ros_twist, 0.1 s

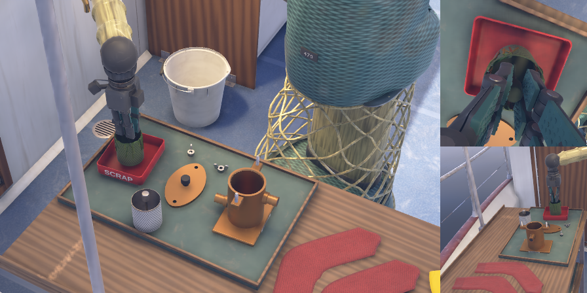R 779 -143 976, 0 1 -100, -95 -30 0, 14. Camera 1634 905 2259, -53 -46 -71, -66 75 1

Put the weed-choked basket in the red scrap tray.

twist: {linear: {x: 0.001, y: 0.002, z: -0.042}, angular: {x: 0.00, y: 0.00, z: 0.00}}
gripper: {position: 0.000}
